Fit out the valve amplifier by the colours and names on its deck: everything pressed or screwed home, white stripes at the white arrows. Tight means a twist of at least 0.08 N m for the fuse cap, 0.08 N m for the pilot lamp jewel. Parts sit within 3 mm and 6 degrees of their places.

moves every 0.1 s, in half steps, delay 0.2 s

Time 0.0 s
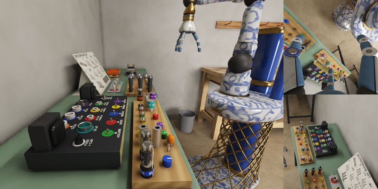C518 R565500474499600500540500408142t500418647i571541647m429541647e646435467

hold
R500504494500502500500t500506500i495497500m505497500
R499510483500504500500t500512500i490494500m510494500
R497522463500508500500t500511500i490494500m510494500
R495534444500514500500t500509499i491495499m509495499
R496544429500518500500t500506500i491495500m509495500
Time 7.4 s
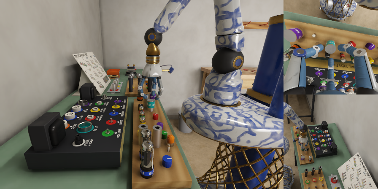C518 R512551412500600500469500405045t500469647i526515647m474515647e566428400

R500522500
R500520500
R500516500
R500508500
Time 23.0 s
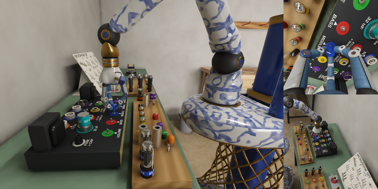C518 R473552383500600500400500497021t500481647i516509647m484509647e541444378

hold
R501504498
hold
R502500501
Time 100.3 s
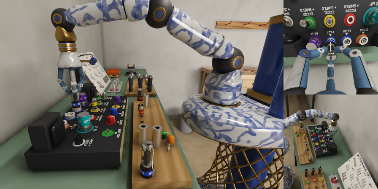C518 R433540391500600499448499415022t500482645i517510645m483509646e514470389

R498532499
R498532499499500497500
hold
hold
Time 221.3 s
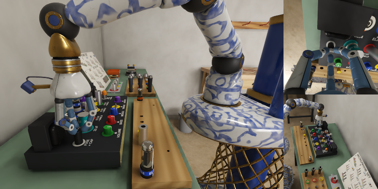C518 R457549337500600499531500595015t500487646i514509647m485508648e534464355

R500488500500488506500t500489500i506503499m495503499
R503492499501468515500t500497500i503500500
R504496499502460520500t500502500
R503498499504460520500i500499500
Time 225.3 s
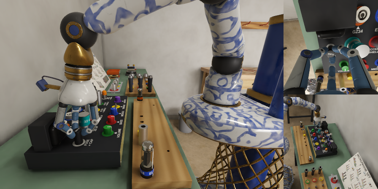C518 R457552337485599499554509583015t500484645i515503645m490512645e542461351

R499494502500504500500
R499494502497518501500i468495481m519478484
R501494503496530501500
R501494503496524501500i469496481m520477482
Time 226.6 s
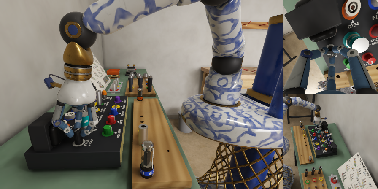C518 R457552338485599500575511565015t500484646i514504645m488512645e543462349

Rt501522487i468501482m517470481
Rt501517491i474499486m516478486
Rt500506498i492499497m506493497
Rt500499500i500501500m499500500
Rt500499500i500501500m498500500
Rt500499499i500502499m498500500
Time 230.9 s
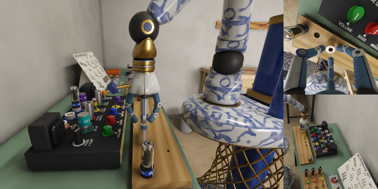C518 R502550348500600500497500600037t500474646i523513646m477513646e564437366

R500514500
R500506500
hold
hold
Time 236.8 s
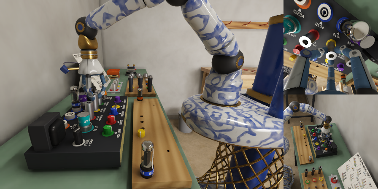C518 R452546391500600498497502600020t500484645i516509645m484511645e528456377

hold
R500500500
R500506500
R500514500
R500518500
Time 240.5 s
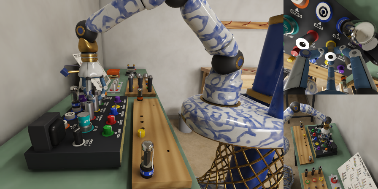C518 R452548391500600498497502600020t500483645i515508644m484511645e527457377

Rt500500499i499500500m501500500
Rt500499500i501500500m499500500
Rt500499500
Ri499500499m500500499
hold
Rt500501499i498499499m501499499
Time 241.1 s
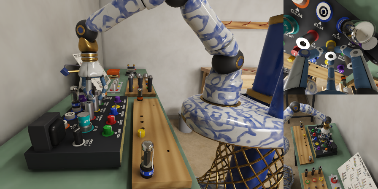C518 R452548391500600498497502600026t500480645i518510645m482513645e527456377

R500490500t500500499i499500499m500500499e504500495
R500472500e508494496
R503456497e513486500
R508450494
R526462483t500498501i501501501m499500501
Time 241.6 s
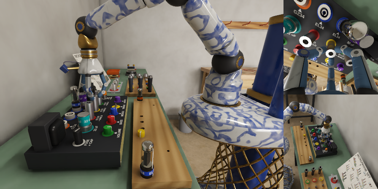C518 R452544391500600498497502600026t500479645i518510644m481513645e528456377

R551482466t500497502i503502502m498500502
R578496450t500496502i504502502m497500502
R599500436
R610512429503498499500i502501501
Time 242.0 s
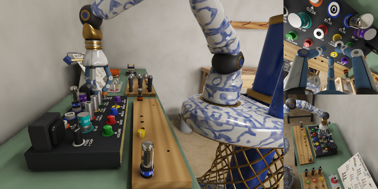C518 R460537385500600498497502600030t500477646i519511645m480513646e535449376

R610534427t500499500
R607562430
R604584433
R585582446
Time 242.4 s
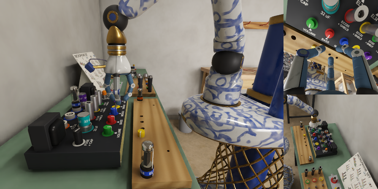C518 R486545368500600499496501600033t500475647i521512646m479513646e555438371

R559564460
R532538479500500500500
R513516494
hold
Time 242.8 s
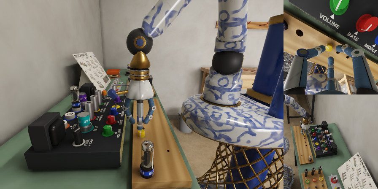C518 R500558360500600500496500600034t500475647i521512646m479513646e558439367

hold
hold
R498504499
R498512499
R498518499
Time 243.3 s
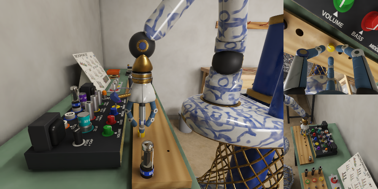C518 R500559359500600500496500600034t500475647i521512646m479513646e558439366

R499522502
R499520502
R500514500
R500506500
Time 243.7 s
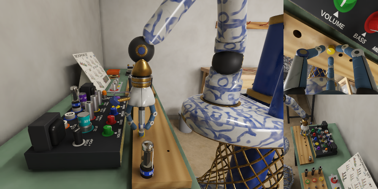C518 R500564359500600500496500600034t500475647i521512646m479513646e555441364

R500502500
hold
hold
Rt500503500i498499500m502499500
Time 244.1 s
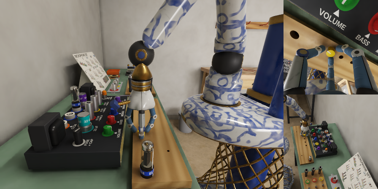C518 R500565359500600500496500600034t500475647i521512646m479513646e555442364

Rt500505500i496498500m504497500
Rt500505500
Rt500505500i496498500m504497500
Rt500505500i496498500m504498500
Rt500505500i496498500m504498500
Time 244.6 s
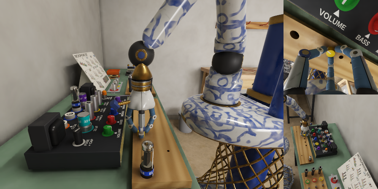C518 R500565359500600500496500600024t500481647i518510646m482510647e555442364

Rt500501499i499500499m501499499
Rt500503498i496498498m504497498
hold
Ri497498499
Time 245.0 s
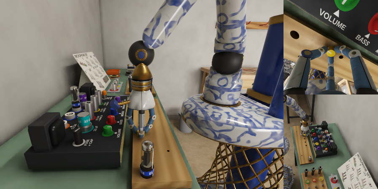C518 R500565359500600500496500600022t500482647i516510646m483510647e555442364

hold
hold
R499484502501498498500
R496464507501490498500
R486440523500470500500e520476528
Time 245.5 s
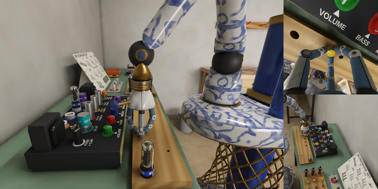C518 R500564359500600500495500600021t500482646i516510647m484510647e555441364

R472426541500448500500
R460438558500426500500
R452464570500408500500
R448484576500400500500
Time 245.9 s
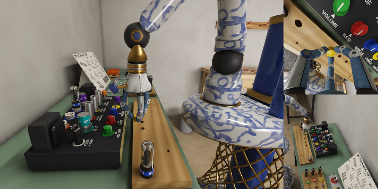C518 R496551366500600500467500594021t500482646i516510647m484510647e558437370

R447496577500398500500
R447500577500400500500
R447500577500400500500
R451500572500404500500
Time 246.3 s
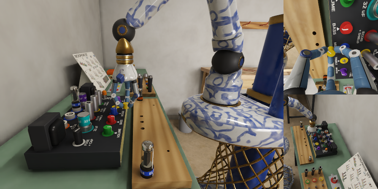C518 R483548384500600500408500538021t500482646i516510647m484510647e549437383

R458502564500412500500
R467506548500434500500
R479510531500460500500
R489506513500480500500
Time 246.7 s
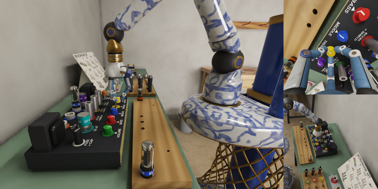C518 R474549397500600500402500481021t500482646i516510647m484510647e542440390

hold
hold
hold
hold
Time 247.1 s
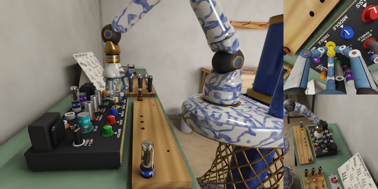C518 R472550400501600500405501468021t500482646i516510647m484510647e539441392

R501504503
R501510503
R501512503
R500514500
R500518500499500502500
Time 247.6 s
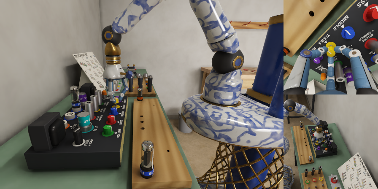C518 R472552401501600500405501468021t500482646i516510647m484510647e538442392

R500520500
R502512501
hold
hold
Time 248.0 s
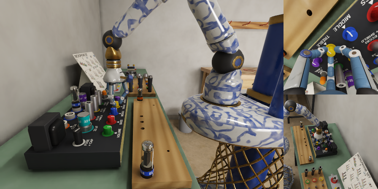C518 R472555401500600500405500468021t500482646i516510647m484509647e537443392

R500502500
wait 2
Rt500511495i485491491m516491491
Rt500525486i469482477m531482477
Rt500536474i459476459m542476458
R500502500t500537472i458476457m543475455
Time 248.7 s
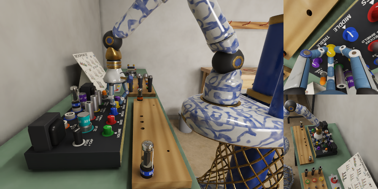C518 R472555401500600500405500468020t500483646i516509646m484509646e537443392

Ri458477457
Rt500532477i460479463m539476461
Rt500535473i458477456m542474455
R500504500i457477457
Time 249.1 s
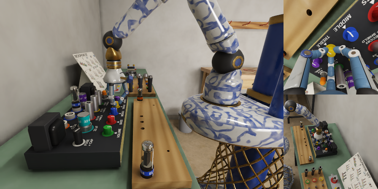C518 R472555401500600500405500468017t500485645i515507645m486509645e537443392

hold
Rt500535474i457478457
hold
hold
R500504500500512500500
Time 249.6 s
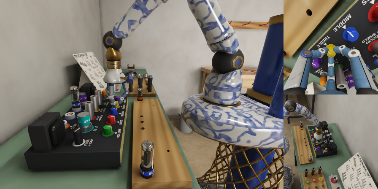C518 R472555401500600500405500468017t500485645i515508645m486509645e537443392

R500504500500522500500
R500512500501518498500
R500520500
R500526500e488512492
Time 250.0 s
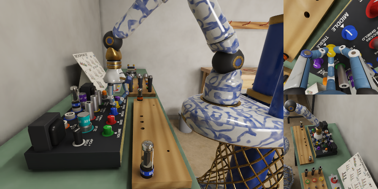C518 R472556401500600500402500478016t500485645i515507645m486509645e537443391

R500530500t500535473i458477457m542475457e486514491
R499528497
hold
hold
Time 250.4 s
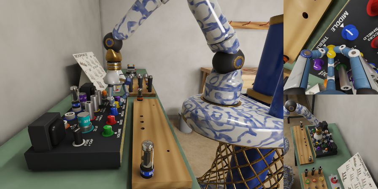C518 R472557401500600500402500479016t500486645i516507644m486508644e536444391

R498514499
R498506499
R498500499
R499496497
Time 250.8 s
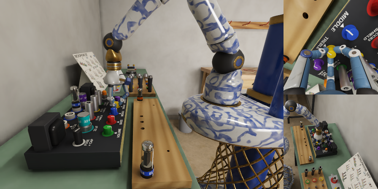C518 R473557401500600500402500479016t500486644i516507644m486508644e536444391

R498496499
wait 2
Rt500519489i475486484m526485483
Rt500500499i499500500m501500500
Rt500499500i501500500m500501500
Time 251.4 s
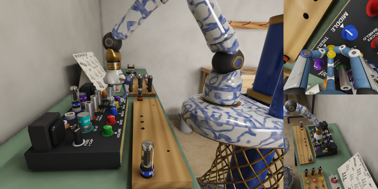C518 R473557401501600500402501479016t500486644i515507644m485508645e536444391

Ri501501500m500500499
R500500500t500501499m500500499
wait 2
Ri499500499
Rt500502499i498500499m502499499
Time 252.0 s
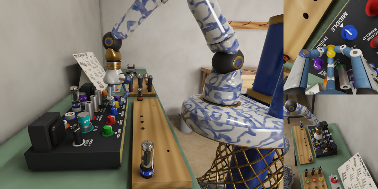C518 R472556401500600500402500479022t500482645i518508645m483509646e536444390

R500492500t500495500i504504500m495503500
R500476500t500491501i507506501m493504501
R503460505500494500500t500490501i507506501m493504501
R508450513500482500500t500495501i503502501m496503501
R518454529500462500500
R530476550498438499500i500500501
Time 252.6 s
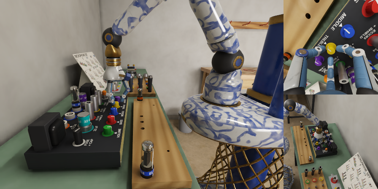C518 R473550401500600500403500475038t500473646i524514646m477513646e541440392

R538492565498418499500
R543500573500406500500
R547500576500400500500
R547498576500400500500
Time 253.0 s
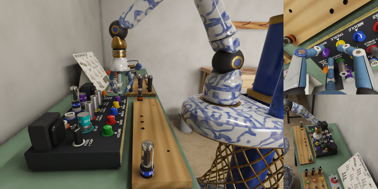C518 R478545411500600500421500439040t500473646i524514646m476514646e545437399

R546500578501400498500
R548500579501398498500
R545500576500400500500
R542500571500406500500
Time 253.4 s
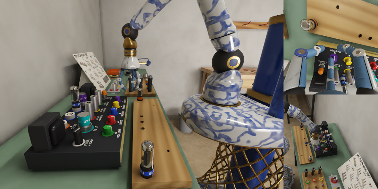C518 R488545428500600500484500401040t500473646i524514647m476514647e551434408

R534502555501426498500
R524508537501450498500
R512508521500472500500
R504504508500488500500
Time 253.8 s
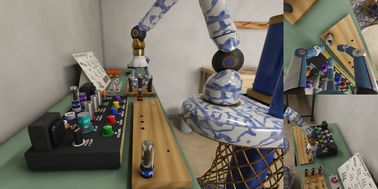C518 R498546444500600500553500415040t500473646i524514647m476514647e556433416

hold
hold
R500500500
R499504502
